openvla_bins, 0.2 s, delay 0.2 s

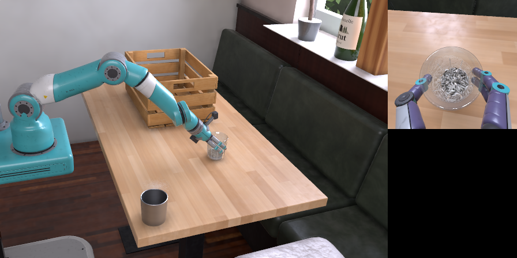R 82 57 1569, 57 48 67, 52 43 -74, 69, tips 0 -43 122, 10 41 123, -10 41 124. Camera 1600, 6 -88 -47

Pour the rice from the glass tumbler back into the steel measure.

128 128 128 128 128 128 118 128 148 125 128 113 126 128 114 126
